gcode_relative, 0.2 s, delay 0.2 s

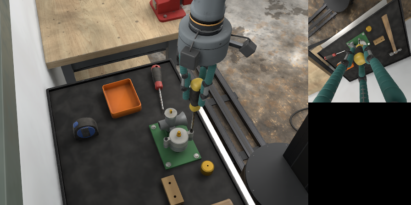R 615 30 1204, 1 1 -100, -19 98 1, 31. Base. Camera 850 456 1775, -18 -60 -78, -95 32 -2

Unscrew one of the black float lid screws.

G91 G1 X0.1 Y0.4 Z0.0 A-0.1 B0.1 C25.7 S0.9
